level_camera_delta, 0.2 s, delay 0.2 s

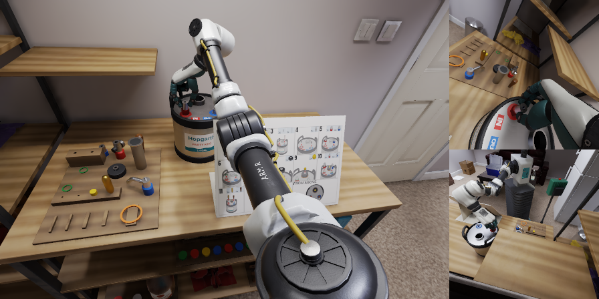R -106 374 661, 1 100 -1, -100 1 3, 15, tips 15 31 124, 23 62 125, 6 61 125, -10 40 64, -21 39 58. Base. Head -56 38. Camera 608, 5 65 75, 100 -7 0

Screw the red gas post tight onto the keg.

R500500499500532500485t500506498i500497499m500498499r500500497l500500497 B500500500
